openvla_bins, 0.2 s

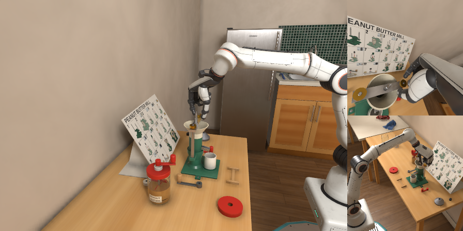R 114 -11 981, 2 94 34, -55 -28 78, 24, tips 21 35 177, 21 99 178, 9 61 105, -14 58 93, -30 56 84. Base. Camera 568, -1 -94 -34

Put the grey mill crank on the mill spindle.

128 119 125 128 128 128 45 128 128 128 128 128 128 128 128 128 128 128 128 128 128 128 128 128 128
